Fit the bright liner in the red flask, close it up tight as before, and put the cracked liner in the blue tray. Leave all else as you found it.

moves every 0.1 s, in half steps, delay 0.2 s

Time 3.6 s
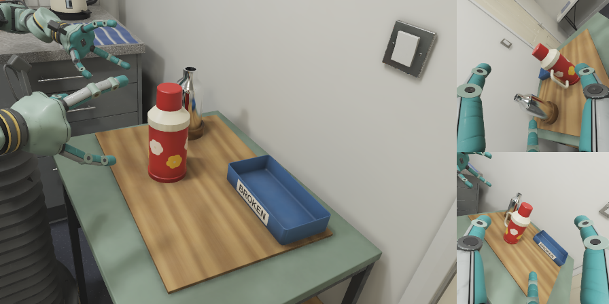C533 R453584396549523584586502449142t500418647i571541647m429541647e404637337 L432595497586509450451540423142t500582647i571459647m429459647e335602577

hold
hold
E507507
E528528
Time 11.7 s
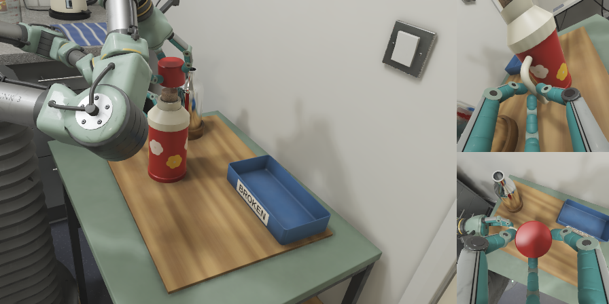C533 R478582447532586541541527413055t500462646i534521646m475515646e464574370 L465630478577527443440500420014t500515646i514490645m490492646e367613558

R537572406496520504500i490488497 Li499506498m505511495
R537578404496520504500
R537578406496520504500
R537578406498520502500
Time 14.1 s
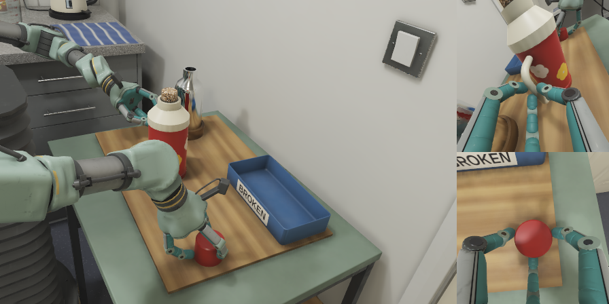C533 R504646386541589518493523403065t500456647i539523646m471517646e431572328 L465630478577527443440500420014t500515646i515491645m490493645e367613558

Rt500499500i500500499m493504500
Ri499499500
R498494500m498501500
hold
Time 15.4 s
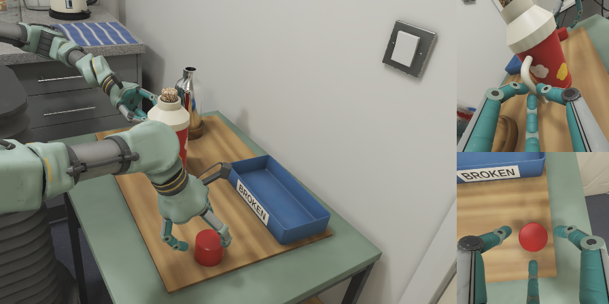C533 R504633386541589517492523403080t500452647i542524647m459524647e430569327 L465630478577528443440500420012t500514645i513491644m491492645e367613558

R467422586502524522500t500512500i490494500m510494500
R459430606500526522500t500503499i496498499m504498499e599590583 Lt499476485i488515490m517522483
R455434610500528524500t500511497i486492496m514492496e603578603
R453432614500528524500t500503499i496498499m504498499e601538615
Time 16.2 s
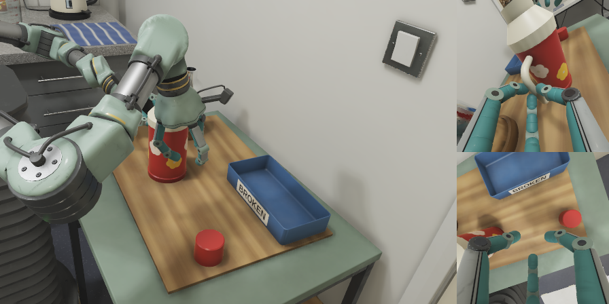C533 R491607421520598509456517412043t500470645i525514645m475514645e456582355 L465630478577528443440500420012t500514646i513492644m491492645e367613558

R453432612496530522500e545416614
R453434612496528520500e535418616
R455434610494528518500e525418616
R459446598494524516500e515428604 Lt499476485i491515492m515524483
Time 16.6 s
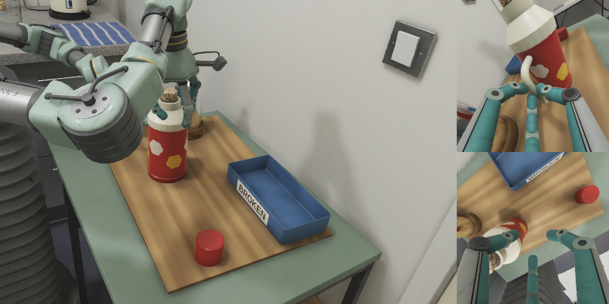C533 R483596441508600504440508421053t500465647i530517646m470517647e465568374 L465630478577528443440500420012t500514646i513492645m491493645e367613558

R467460582496522514500t500504500i497498500m504498500e507442586
R477496554498514510500t500505500i496498500e502470550
R486528528500510506500t500505500i496498500m504498500e504500524
R494546508t500505500i496498500m504498500
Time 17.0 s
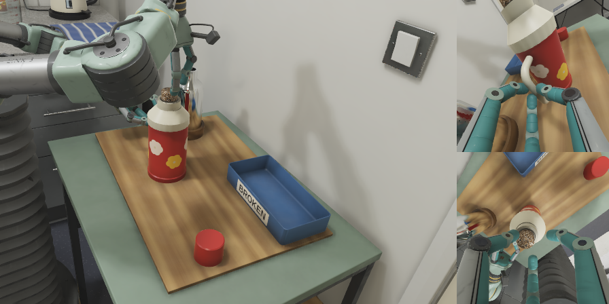C533 R478591454501600500430500428047t500469647i527516646m473516647e466557389 L465630478577527443440500420012t500514646i513492645m491493645e367613558

R496540502t500505500i496498500m504498500 Lt499475484i492516492m515523483
R496524500500500500500t500505500i496497500m504498500
Rt500505500i496497500m504497500
Rt500505500i496497500m504497500
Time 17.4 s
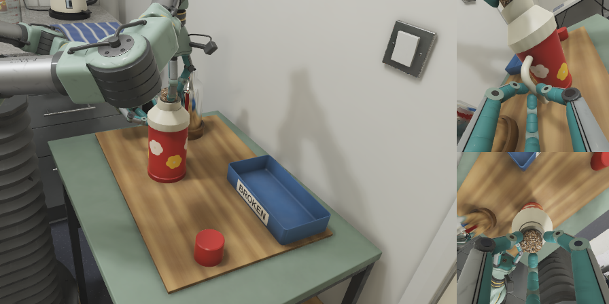C533 R477598455500600500429500429038t500474647i523514646m476514647e467560389 L465630478577528443440500420012t500514646i514492645m491493645e367613558

Rt500499500i496498500m500499500
Rt500504498i495498498m505497498
Rt500514494i485491492m516490492 Lt499475484i493516492
Rt500522489i476486485m526486485
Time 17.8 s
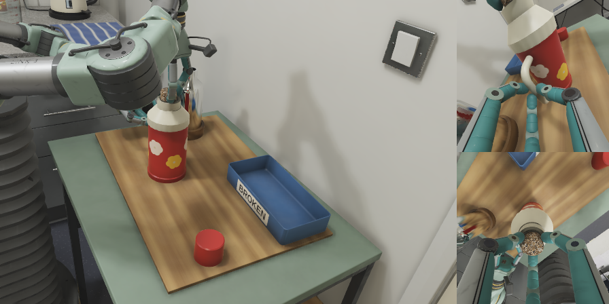C533 R477598455500600500429500429034t500475647i521512647m477513647e467561389 L465630478577528443440500420012t500514646i514492645m491493645e367613558

R498494500t500518493i481489490m521488489
R496486500t500517493
R496474500
R496464500i481489490m520487489
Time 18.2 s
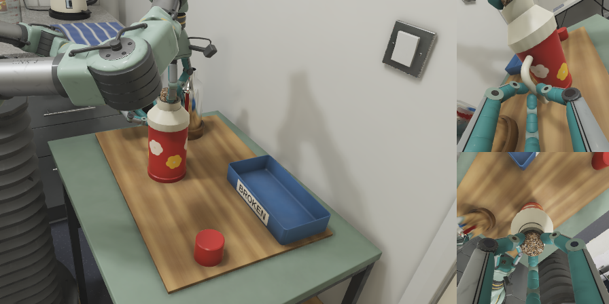C533 R477597455500600500429500429031t500477646i520511646m479513646e467561389 L465630478577528443440500420012t500514646i514492645m491493645e367613558

R496456500 Lt499475484i494517492m514522484
R496446500500502500500t500519491i479487487m523486487
R496440494500506498500t500521490i476485485m526484485
R494450476500512498500t500523488i474484483m528483482
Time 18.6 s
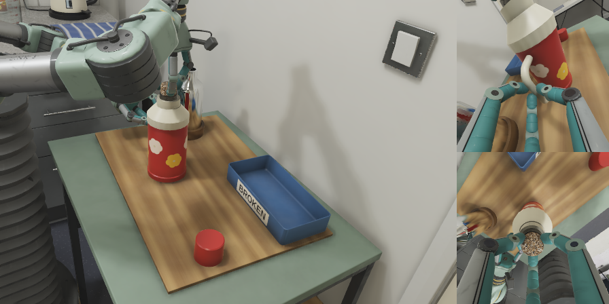C533 R477591455499600500429500430031t500477646i519511646m479512646e466556390 L466630477577527442440500420012t500514646i514492644m492493645e367613558

R492468452500520500500
R489512422500530500500
R489546400500538500500 Lt499474484i494517493
R487574388498544500500t500517492i480488489m521486488 Lt499474484
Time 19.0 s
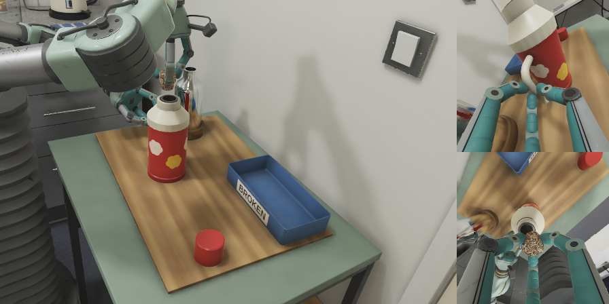C533 R476587446500600501420501440030t500477646i519511646m479512646e464553384 L465630478577527443440500420012t500515646i514492644m491493645e367613558

R487582388498546502500t500516493i482489490m520487489 Lt499474484
R487594402498546500500 Lt499474484
R489606416500546500500 Lt499474484
R491620436500546500500 Lt499474484
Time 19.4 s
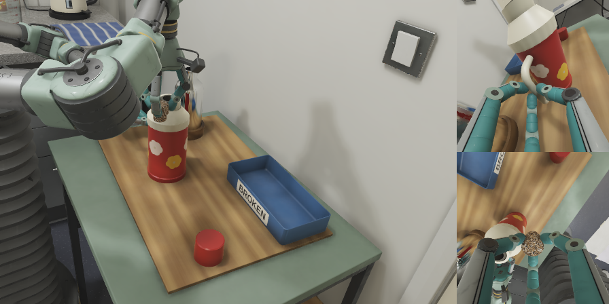C533 R475600429500600500408500461030t500477646i519511646m479512646e461565365 L465630478577528443440500420012t500514646i514492645m492493645e367613558

R494626448500548500500 Lt499474484
R494632464500546500500 Lt499474484
R494632474500546500500 Lt499474484m513522485
R494624486500542500500 Lt499474483
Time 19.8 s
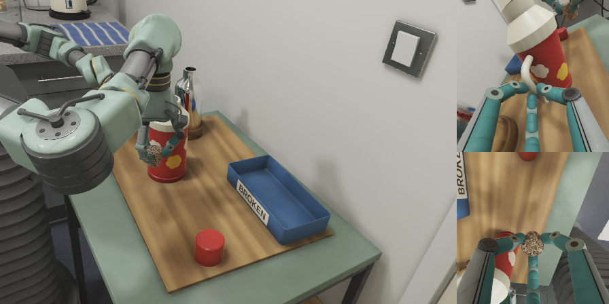C533 R474622419500600500401500488030t500477646i519511646m479512646e455578353 L465630478577528443440500420012t500514646i514492645m492493645e367613558

R496608492500536500500t500519491i479487488m522485487
R496578498500524498500t500521490i476486486m525484485
R498552500t500517492i481488489m520487489
R496526500t500506498i493496497m507495497
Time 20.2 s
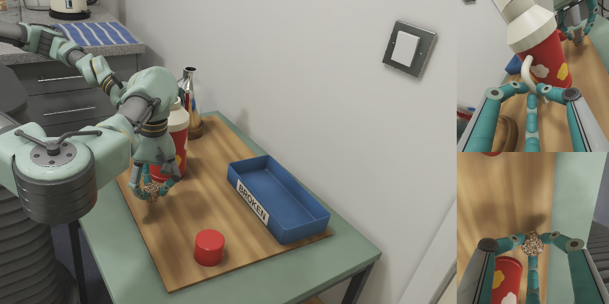C533 R474644417500600500401500512030t500477646i519511646m479512646e453585350 L465630478577528443440500420012t500514646i514492645m492493645e367613558

R496512500t500499500i501500500m499500500
R498502500500500500500t500498500i502501500m498501500
R498498500t500497500i503502500m498502500
Rt500496500i503502500m497502500
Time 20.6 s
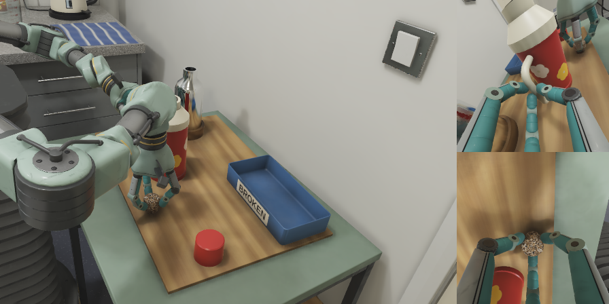C533 R474647417500600500401500512035t500475647i521512646m477513646e452587350 L465630478577527443440500420012t500514646i514492645m492493645e367613558

Rt500490500i509505500m492505500
Rt500492500m494503500
hold
hold
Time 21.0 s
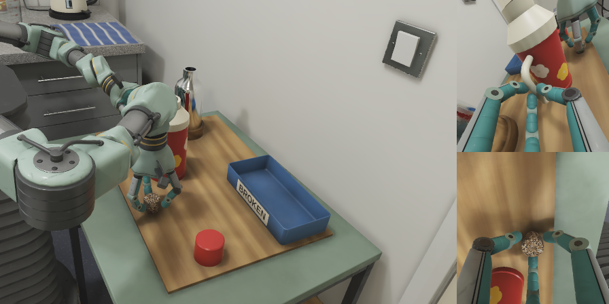C533 R474647417500600500401500512049t500467647i527516646m471517646e452587350 L465630478577528443440500420012t500514646i514492645m492493645e367613558

R496486500t500493500i507504500m493504500
R496472500t500484500i514508500m486508500
R498446500500504500500t500477500i520512500m480512500
R498424502500510500500t500475500i522513500m478513500
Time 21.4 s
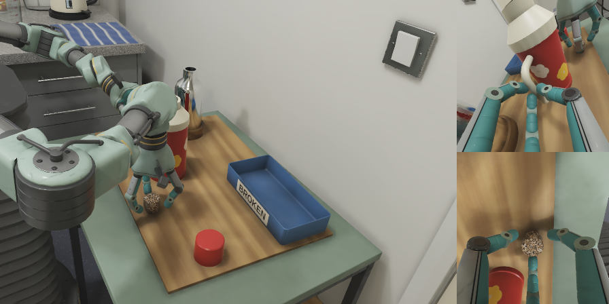C533 R474644417500600500401500512072t500456647i538522646m462522647e452586350 L465630478577528443440500420012t500514646i514492645m492493645e367613558

R498400504500522500500 Lt499474483
R498386508500530500500
R498378514500538500500 Lt499474483
R498378522500540500500 Lt499474483
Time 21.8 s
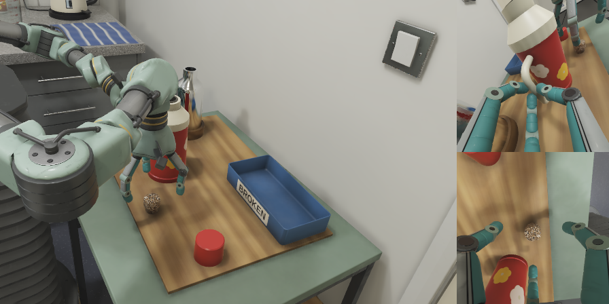C533 R474628417500600500403500525114t500435647i556532646m444533647e454582351 L465630478577527443440500420012t500514646i514492645m492493645e367613558

R498380534500542500500 Lt499474483
R500384544500540500500m499500500 Lt499474483
R501392560500540500500e533430572 Lt499474483
R503400572498540500500e529418576 Lt499474483
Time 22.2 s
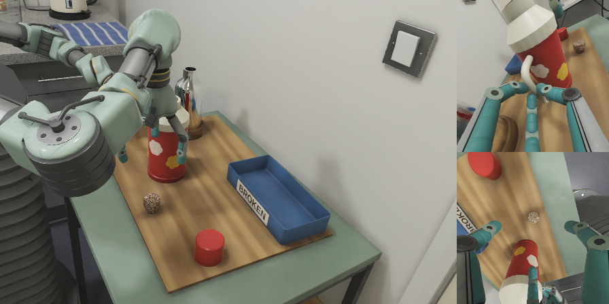C533 R474610422500600500411500546115t500435647i556533646m444533647e458574358 L465630478577528443440500420012t500514646i514492645m492493645e367613558

R503416588498540500500e529422590 Lt499474483
R505430598500540500500e527436600 Lt499474483
R505450606500540500500e525452604 Lt499473483
R505468604500538500500 Lt499473483
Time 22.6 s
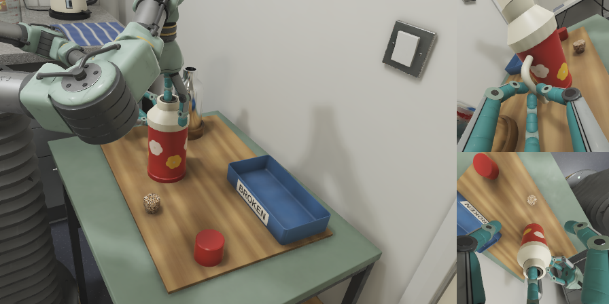C533 R476593439500600500427500568115t500434647i556533646m443533647e463561372 L465630478577527443440500420012t500514646i514492645m492493645e367613558

R503494590500532498500 Lt499474483
R503524568500526498500 Lt499474483
R500560538502520498500 Lt499473483
R498584518502514500500t500504500i495497500m504498500 Lt499473483
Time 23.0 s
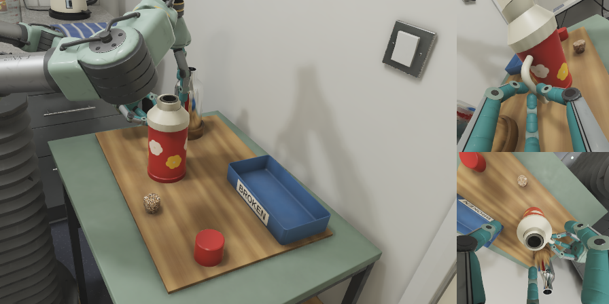C533 R477593454500600499441501581115t500434647i556533646m443533647e466558388 L465630478577527443440500420012t500514646i514492645m492493645e367613558

R498594504t500505500 Lt499473483
R498586500i495497500m504498500 Lt499473483
R496564500t500503500i495497500m504498500 Lt499474483m512522486
R494542500i495497500m504498500 Lt499474483
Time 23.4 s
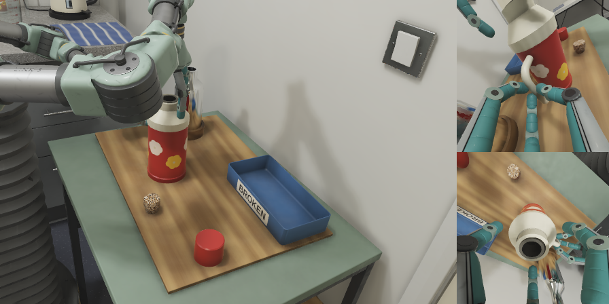C533 R477609455500600500445500584106t500439647i552530646m447531647e468569388 L465630478577528443440500420012t500514646i514492645m492493645e367613558

R496518500t500502500i495497500m504497500 Lt499473483
Rt500503500i495497500m504497500 Lt499473483
R498498500t500503500i495497500m501500500 Lt499473483
Rt500504500i499500500m500501500 Lt499473483
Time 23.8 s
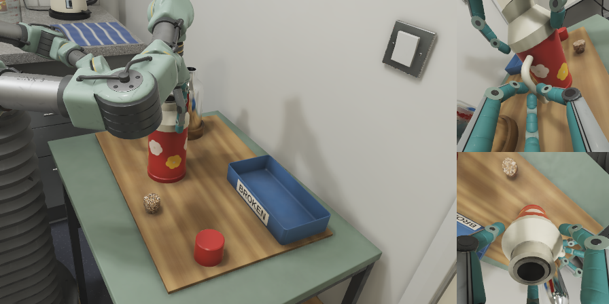C533 R477613455500600500445500584099t500441647i547527646m449529646e468573388 L465630478577527443440500420012t500514646i514492645m492493645e367613558

Rt500504500m500501500 Lt499473483
Rt500504500 Lt499473483
Rt500511500i483490499m517490500 Lt499473483
Rt500524497i467480492m534480494 Lt499473483
Rt500535493i455473483m546473486 Lt499473483i493517493
Lt499473483
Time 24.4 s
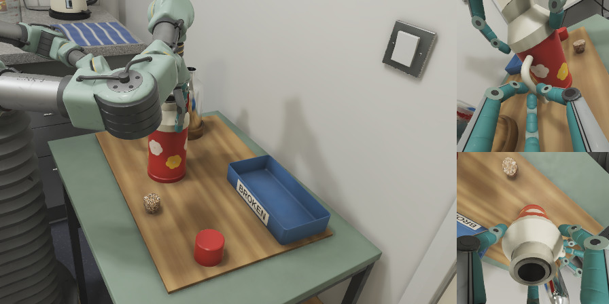C533 R477613455500600500445500584093t500446647i545526646m452528647e468573388 L465630478577527443440500420012t500514646i514492645m492493645e367613558

R496498500500488500500
R498498500500470500500
R498496498500444500500i457475484
R498496498500418500500
R496496498500392500500i462472485m549480486 Lt499473482
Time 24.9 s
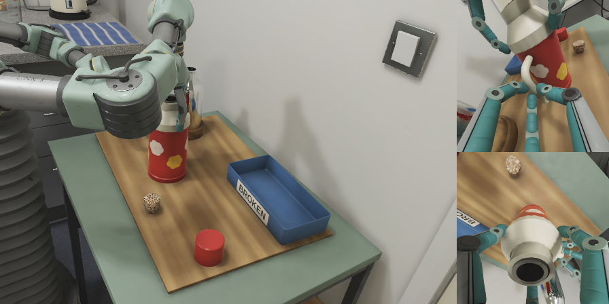C533 R477613455500600500430500571092t500445647i540528646m447525646e468572387 L465630477577527442440500420012t500515646i514493645m492493645e367613558

R496496500500372500500t500535492i465471485m551482486
R496496500500362500500
R496496500500358500500
R496496500500360500500i461472484
